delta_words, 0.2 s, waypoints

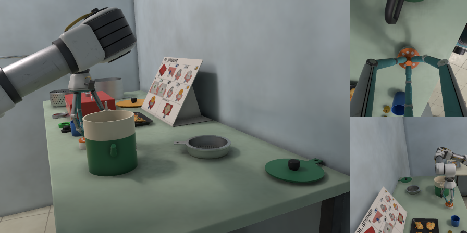R -312 288 987, 0 100 0, -99 0 -14, 15, tips 0 -13 200, 12 7 199, -12 7 199. Base. Camera 342, -1 24 97, 100 4 0

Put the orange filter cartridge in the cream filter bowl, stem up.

R right 0 close 15t500506497i493496497m507496497 B500500500
